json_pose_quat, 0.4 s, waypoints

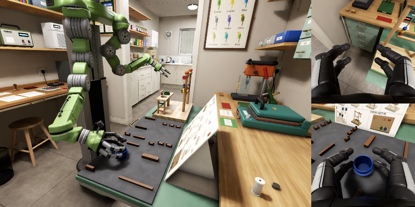R 496 -407 63, 77 50 -40, 55 -84 0, 42, tips 18 -29 147, 18 29 146, -18 31 147, -18 -31 147. L 382 509 281, 74 35 -57, 42 -91 0, 60, tips 18 38 147, 18 -38 147, -18 -38 146, -18 38 147. Base. Camera 844 -843 462, -37 87 -33, 91 40 3
{"right": {"position": [0.496, -0.407, 0.063], "rotation": [0.157, -0.803, -0.239, -0.523], "gripper": 0.042, "thumb": [0.018, -0.029, 0.147], "index": [0.018, 0.029, 0.146], "middle": [-0.018, 0.031, 0.147], "ring": [-0.018, -0.031, 0.147]}, "left": {"position": [0.382, 0.509, 0.281], "rotation": [0.101, -0.866, -0.191, -0.452], "gripper": 0.060, "thumb": [0.018, 0.038, 0.147], "index": [0.018, -0.038, 0.147], "middle": [-0.018, -0.038, 0.146], "ring": [-0.018, 0.038, 0.147]}, "base": [0.000, 0.000, 0.000]}

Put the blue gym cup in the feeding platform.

{"right": {"position": [0.495, -0.393, 0.094], "rotation": [0.151, -0.805, -0.237, -0.522], "thumb": [0.018, -0.029, 0.146], "index": [0.018, 0.029, 0.147], "middle": [-0.018, 0.027, 0.147], "ring": [-0.018, -0.026, 0.147]}, "left": {"position": [0.382, 0.508, 0.281], "rotation": [0.099, -0.866, -0.188, -0.452], "thumb": [0.019, 0.038, 0.146], "index": [0.018, -0.038, 0.146]}}
